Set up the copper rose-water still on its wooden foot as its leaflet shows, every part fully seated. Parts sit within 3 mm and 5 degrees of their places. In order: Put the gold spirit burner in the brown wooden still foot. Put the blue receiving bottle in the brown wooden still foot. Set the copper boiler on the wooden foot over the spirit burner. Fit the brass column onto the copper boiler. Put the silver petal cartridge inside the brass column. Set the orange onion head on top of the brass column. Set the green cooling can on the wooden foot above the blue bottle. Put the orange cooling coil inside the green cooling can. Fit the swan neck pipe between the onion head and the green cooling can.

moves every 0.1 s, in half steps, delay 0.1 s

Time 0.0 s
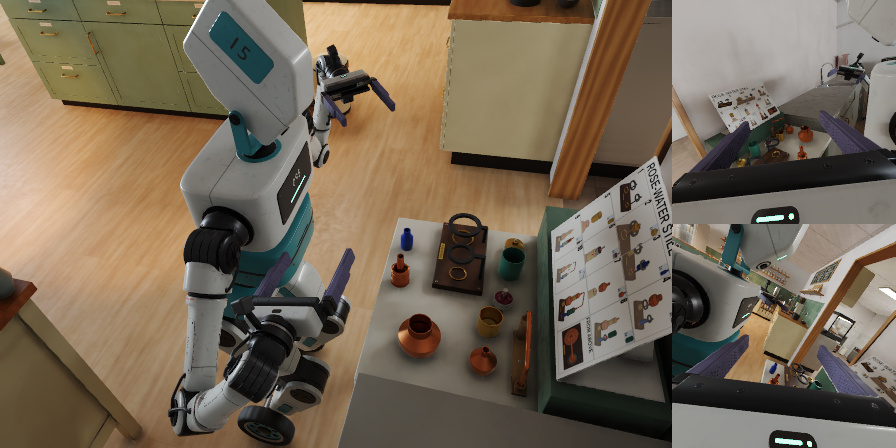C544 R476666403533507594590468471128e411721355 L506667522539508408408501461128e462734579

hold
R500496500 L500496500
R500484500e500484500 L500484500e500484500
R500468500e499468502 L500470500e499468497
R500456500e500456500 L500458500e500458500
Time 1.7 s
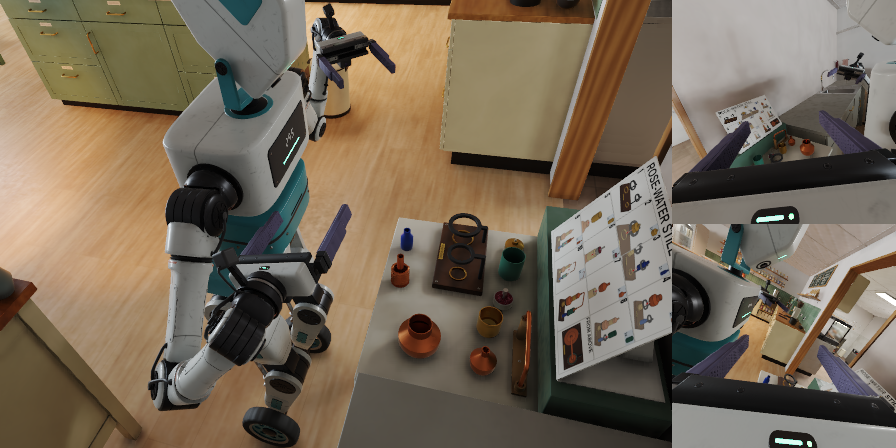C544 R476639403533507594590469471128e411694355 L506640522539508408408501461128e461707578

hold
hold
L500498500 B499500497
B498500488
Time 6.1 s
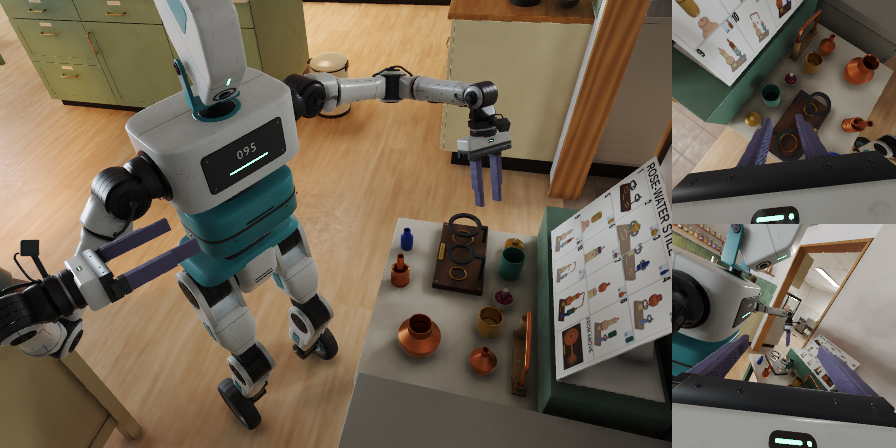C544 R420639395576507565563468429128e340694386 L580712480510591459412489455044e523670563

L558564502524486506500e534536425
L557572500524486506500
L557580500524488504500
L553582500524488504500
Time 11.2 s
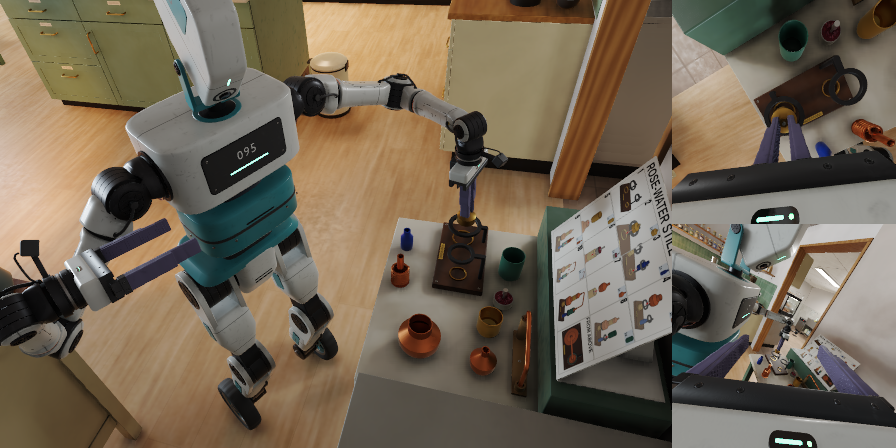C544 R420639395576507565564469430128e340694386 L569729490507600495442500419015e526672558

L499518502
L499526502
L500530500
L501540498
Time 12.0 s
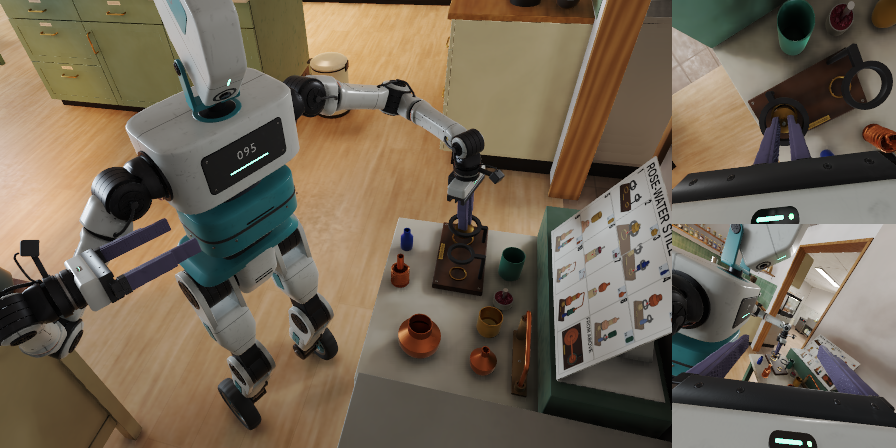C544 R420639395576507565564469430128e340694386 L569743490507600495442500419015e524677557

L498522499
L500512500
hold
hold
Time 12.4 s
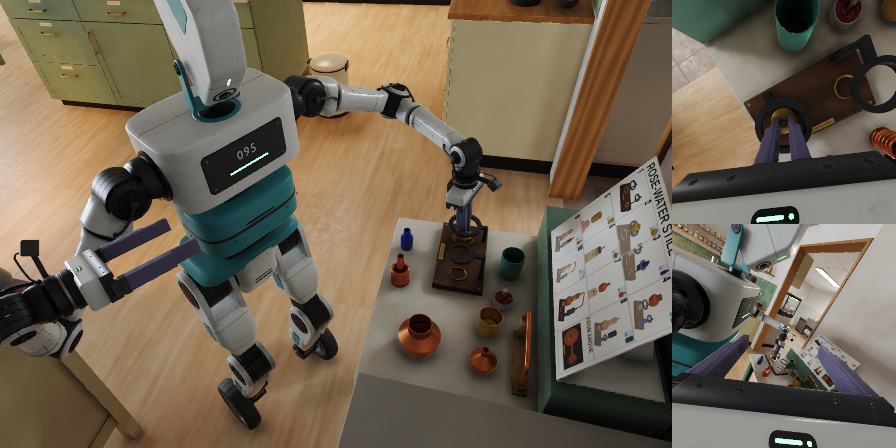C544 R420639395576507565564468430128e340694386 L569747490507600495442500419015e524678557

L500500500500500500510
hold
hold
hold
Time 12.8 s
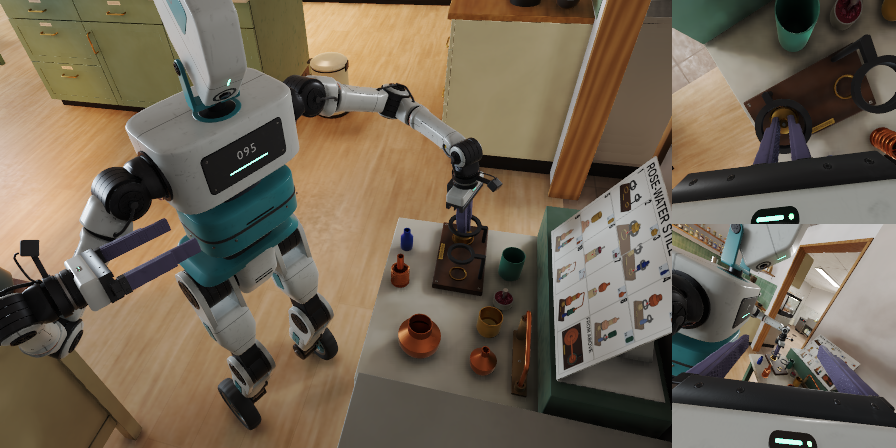C544 R420639395576507565564468430128e340694386 L569747490507600495442500419024e524678557

hold
L499486502
L497470501
L497454503
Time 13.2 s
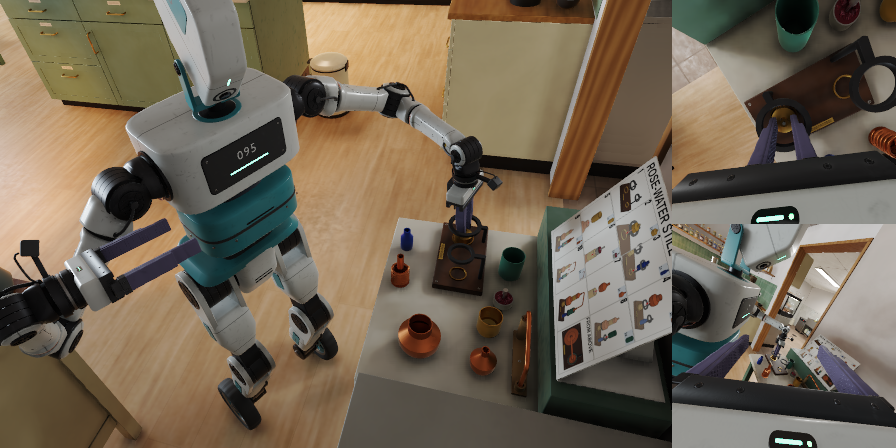C544 R420639395576507565564469430128e340694386 L569745491507600495442500419025e524678558

L497444503
L497450503
L497464503
L499482502
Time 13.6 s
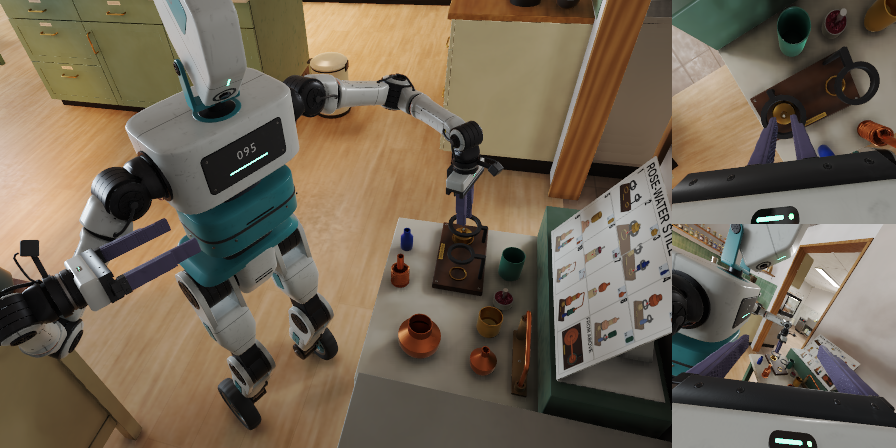C544 R420639395576507565564468430128e340694386 L568735491507600495442500419025e525673559

L500494500
hold
hold
L508482488496500494500
L516462474491500487500e500498500
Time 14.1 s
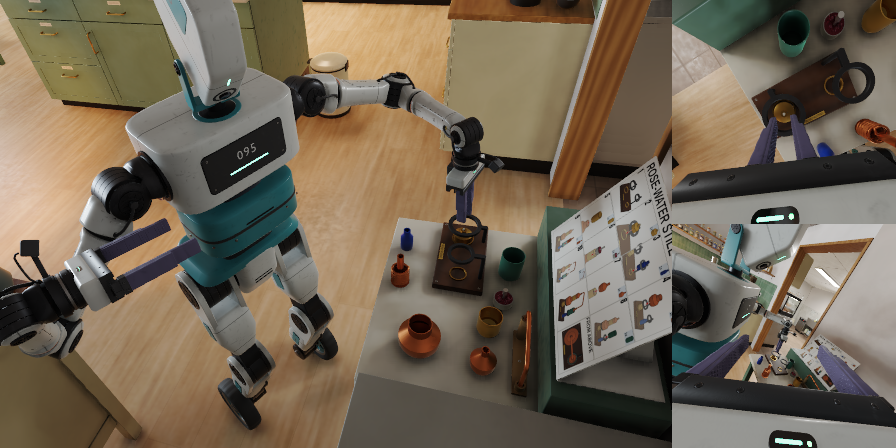C544 R420639395576507565564469430128e340694386 L568733491507600495442500419025e526671560

L525444463487500481500
L531434457482500477500
L534426454480500471500
L532424453478500470500
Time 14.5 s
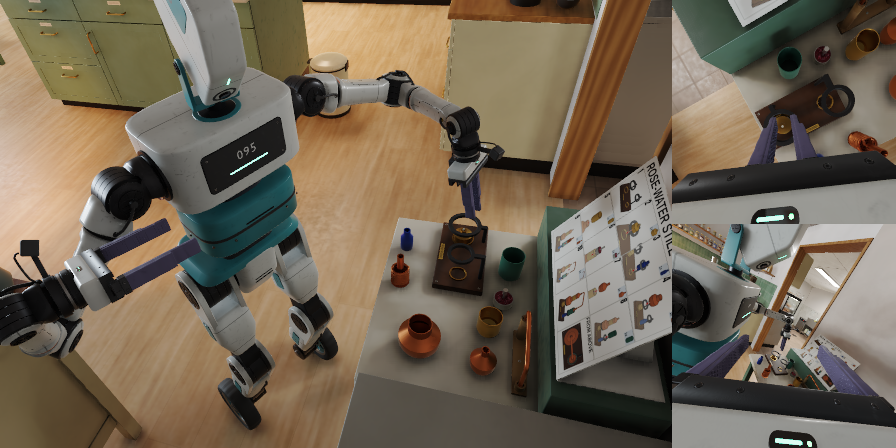C544 R420639395576507565564469430128e340694386 L574720483523596483442500419025e526669560

L533424451478500470500
L532426453480500471500
L529434456481500474500
L525448459483500479500
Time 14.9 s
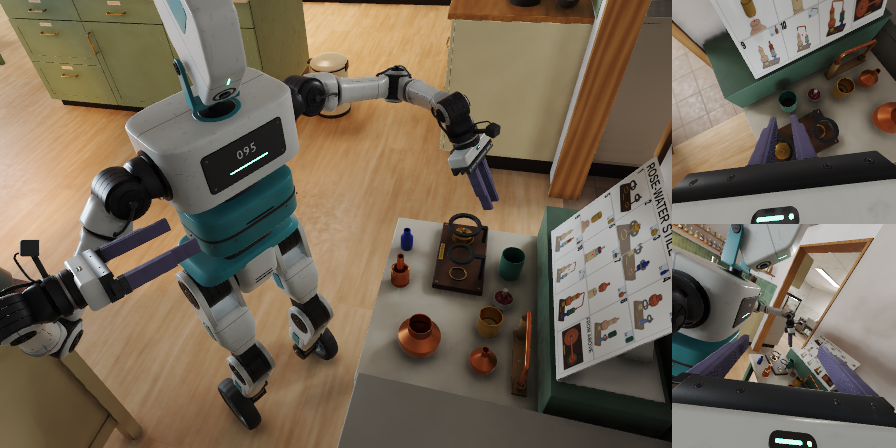C544 R420639395576507565564469430128e340694386 L581704472543585470442501419025e526668560

L524470462488500483500
L521490468492502488500
L513498482
L503500493498500499500
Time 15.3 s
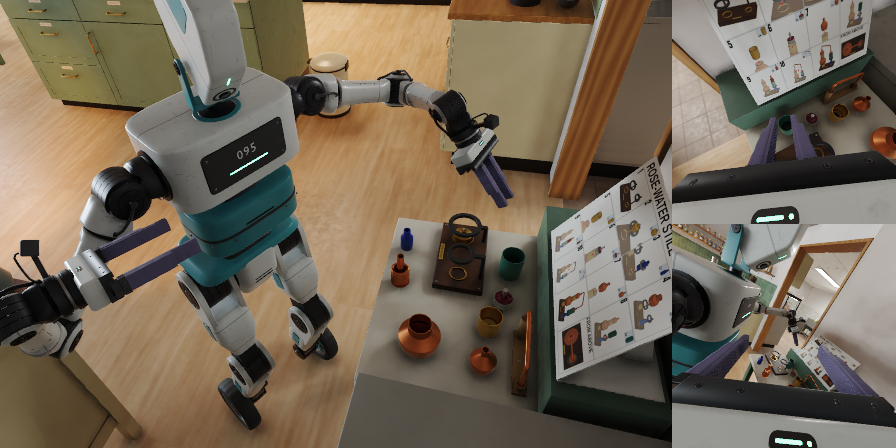C544 R420639395576507565564469429128e340694386 L585698465552577463441500419025e527671557

hold
hold
hold
hold
B500500503
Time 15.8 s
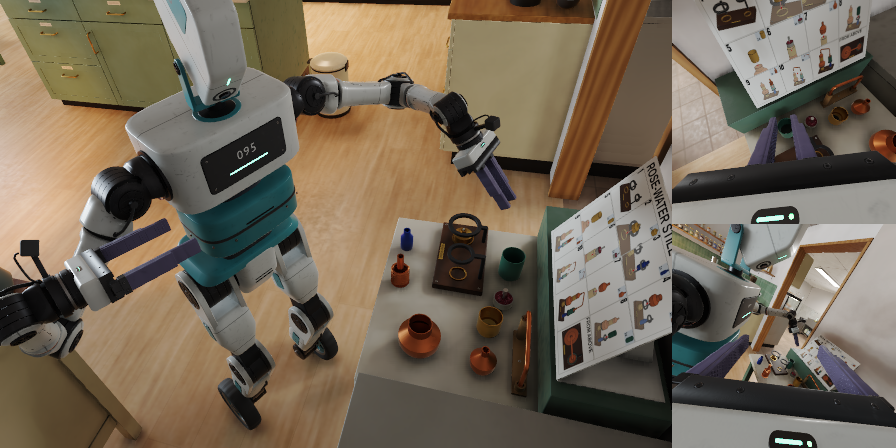C544 R420639395576507565564468430128e340694386 L586698465552577463441500419025e527671557

B500500512
B500500525
R502500501 L501500503 B500500538
B500500548
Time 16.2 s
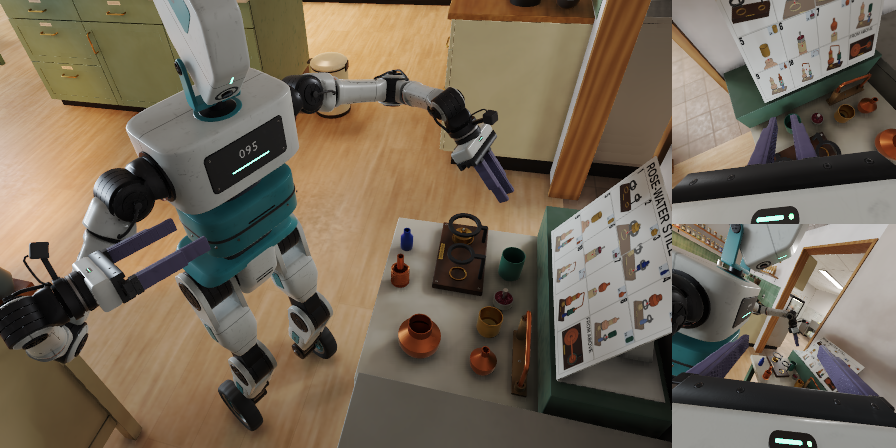C544 R426639396571507570568469434128e347694381 L587698477554577466447500415025e522671565

R502500501 L501500503 B500500558
B500500566
L501500503 B500500571
B500500574
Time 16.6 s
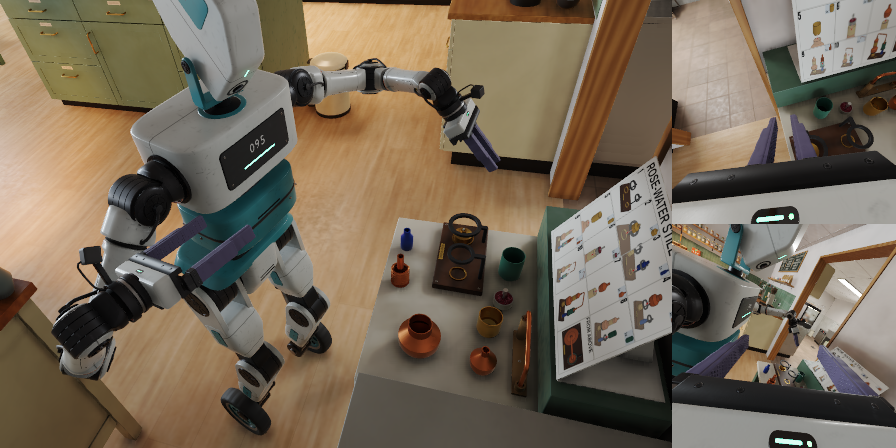C544 R441639400558507581578469447128e362694373 L585698506559577476462500407025e509671579

L499500502 B500500575
B500500574
R500500500500500500500 B500500570
B500500564
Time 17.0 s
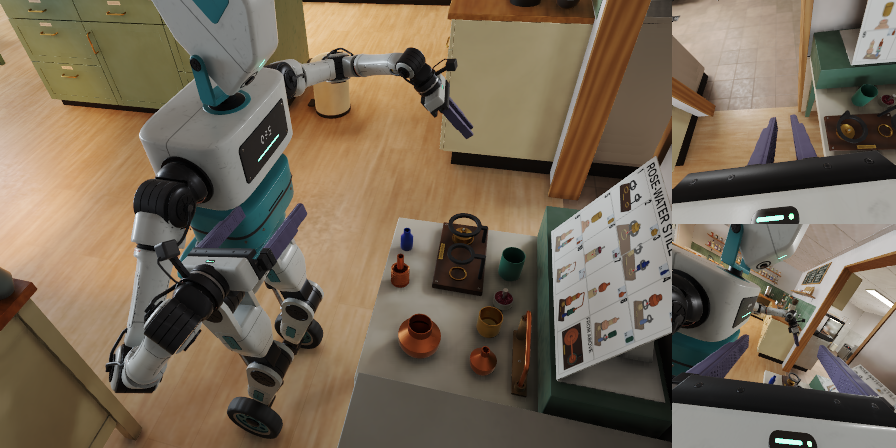C544 R462639409536507593589469468128e395694363 L574698549563577491486500401025e479671603

B500500555
L501500498 B500500546
B500500535
L501500498 B500500522
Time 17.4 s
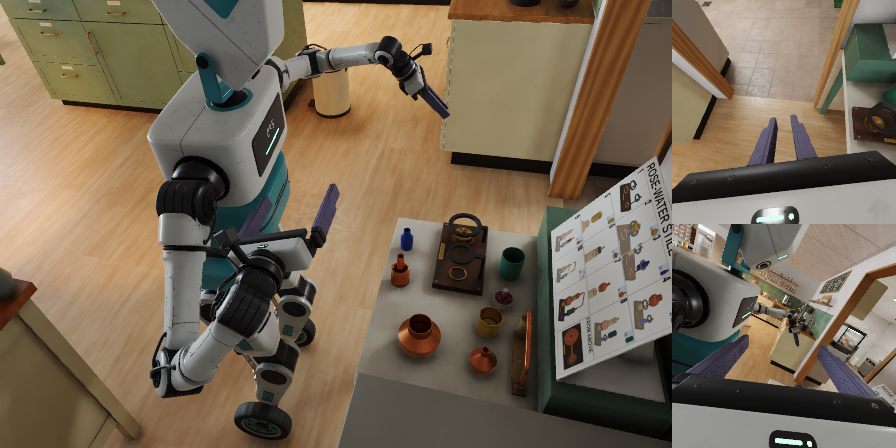C544 R472639417522507597593469482128e413694361 L563698571564577501501500400025e461671611

R498500499 L501500498 B500500509
L502500496
R499500497
hold
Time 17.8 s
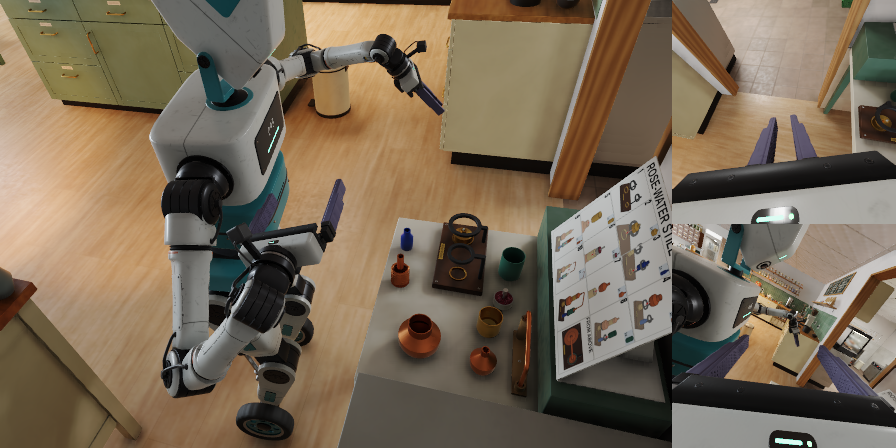C544 R473639418520507598593469483128e415694362 L562698573564577502503500400025e460671611

hold
L493514486500506500539
L486530472499512497500
L479546455497520497500
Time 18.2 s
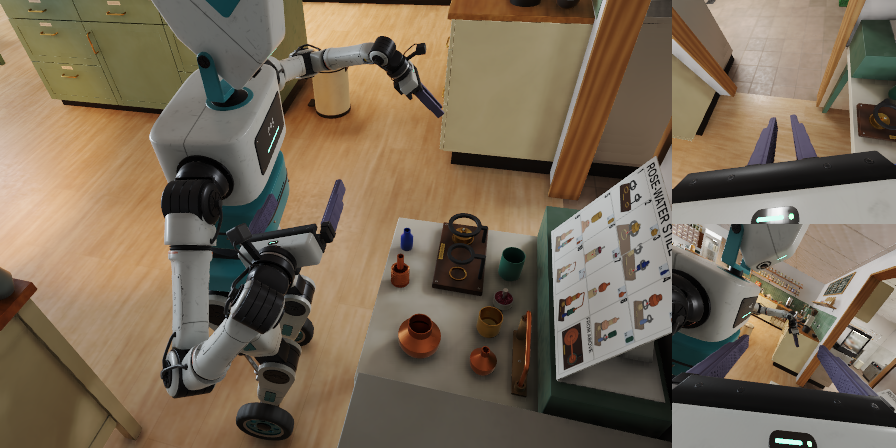C544 R473639418520507598593469483128e415694362 L561700571564577500500500400025e459671611

L470556440497526497500
L464556429498530495500
L462550424498534495500
L460542423495534496500
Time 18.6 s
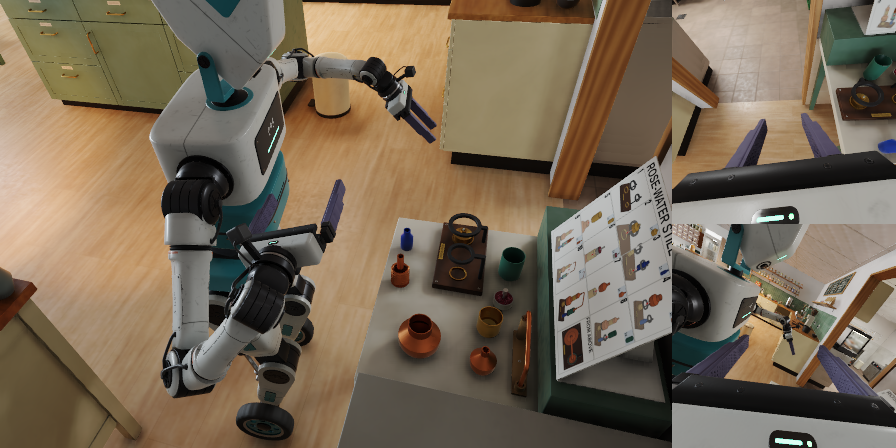C544 R473639418520507598593469483128e415694362 L553713555565574483476499403064e451674612

L460536423495534496500
L460532423496536494500
L460530423496536494500
L460530425497534497500
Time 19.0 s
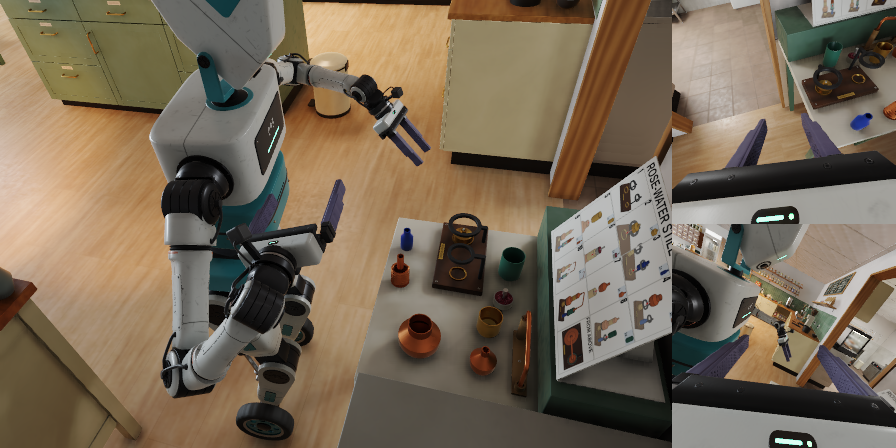C544 R473639418520507598593469483128e415694362 L546720541562571467454498411064e447677612

L458528424497534497500
L458528424495534496500
L458530424495534496500
L457530421496534494500
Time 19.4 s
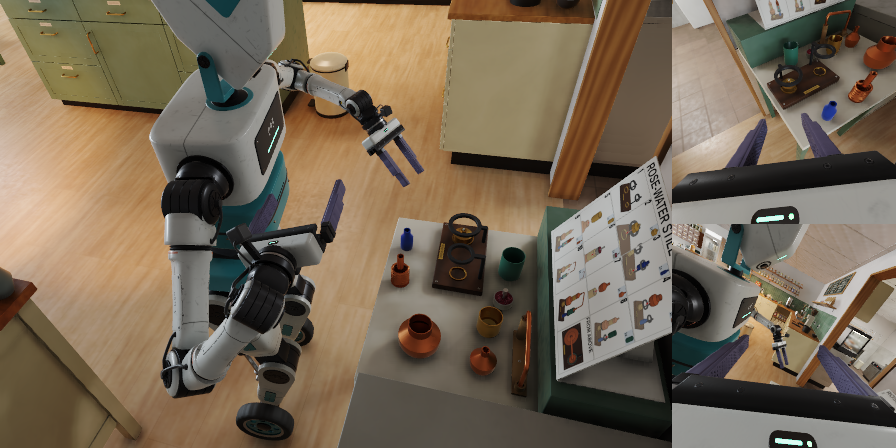C544 R473639418520507598593469483128e415694362 L535727522552568448431498428064e447682610

L455532420498534495500
L456532423497530497500
L459532431497526497500
L468524448496518498500
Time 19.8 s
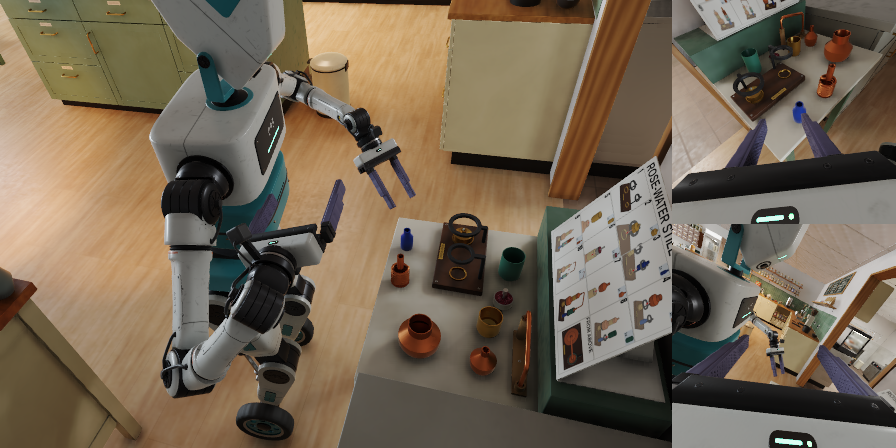C544 R473639418520507598593469483128e415694362 L526734505541565436416500445064e448689605

L480516467498512499500
L490508482
L496502494
hold
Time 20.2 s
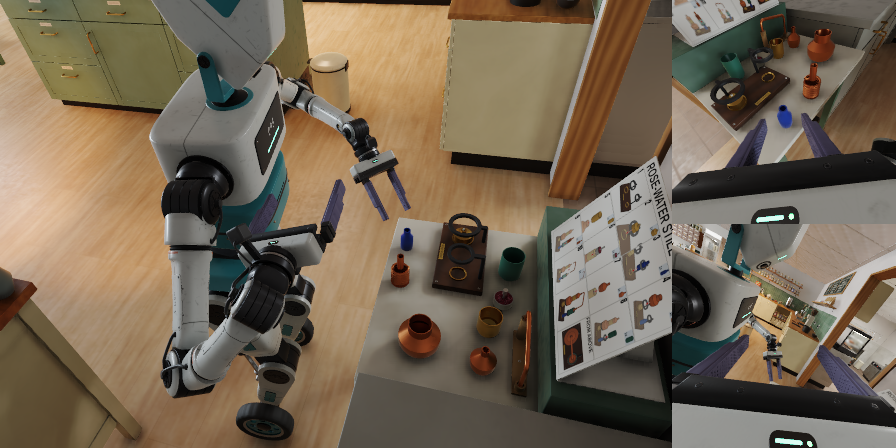C544 R473639418520507598593469483128e415694362 L523736500538564434413500450064e449692603

hold
L507516490
L514536480
L519548472
L521554468
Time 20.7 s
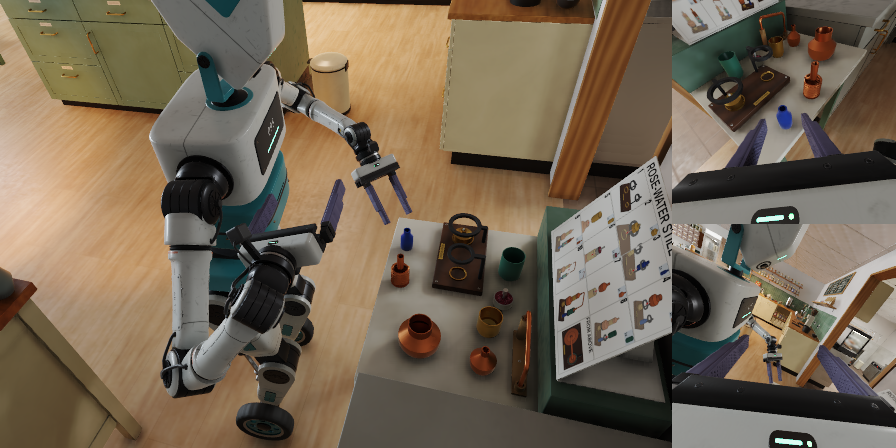C544 R473639418520507598593469483128e415694362 L524740498538564434413500450064e449696600

L521552468
L518548469
L513536475
L509526484
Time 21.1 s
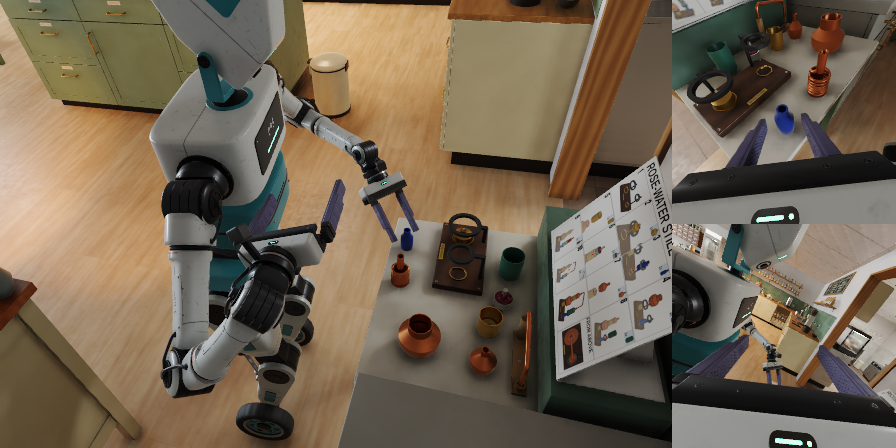C544 R473639418520507598593469483128e415694362 L529752490538564433413500450064e452705589

L506512492
hold
hold
L499500502
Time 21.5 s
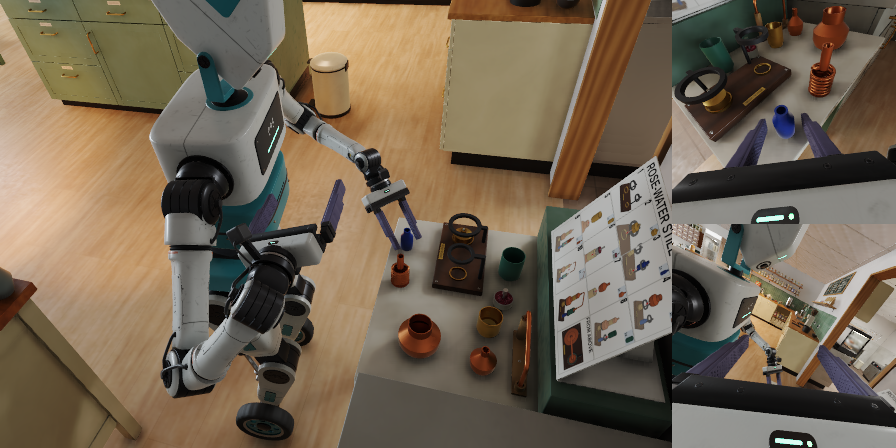C544 R473639418520507598593469483128e415694362 L530754489538564434413500450064e453706588

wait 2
L500500500500500500460
L500500500500500500460
L500500500500500500460
L500500500500500500460
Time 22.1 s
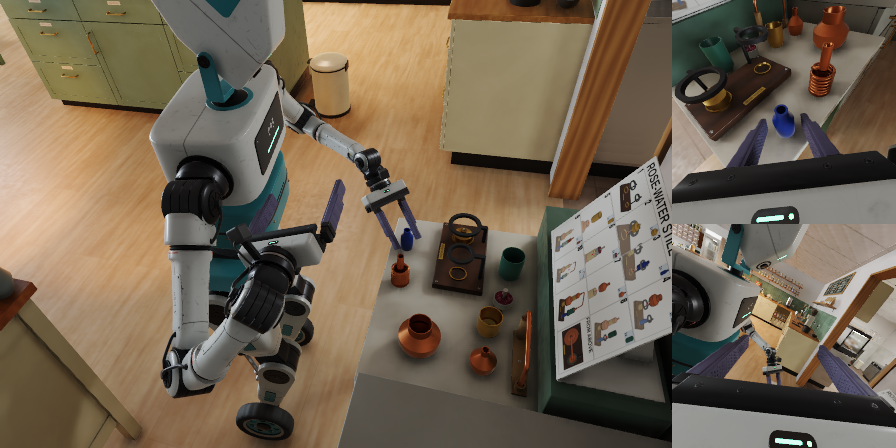C544 R473639418520507598593469483128e415694362 L530755489538564434413500450040e452706588

L500500500500500500466
hold
L501488498
L503468497
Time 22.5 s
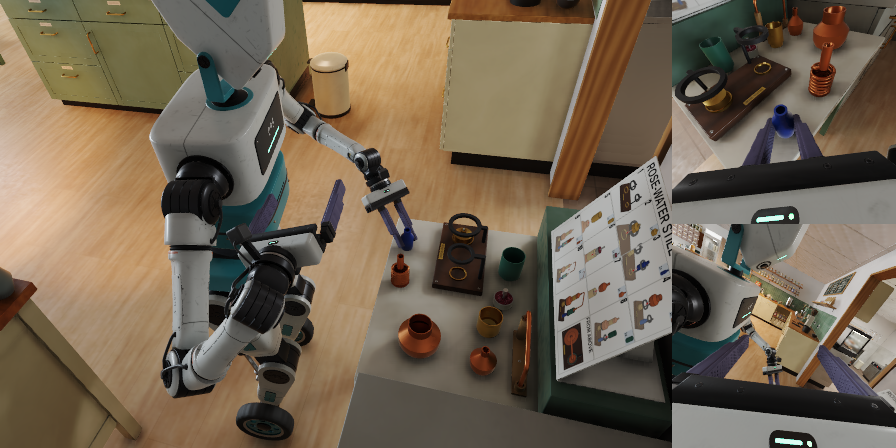C544 R473639418520507598593469483128e415694362 L530754489538564434413500450034e452706588

L514452489500498500500
L529442474500494500500
L546452457500490500500
L561474442500488500500
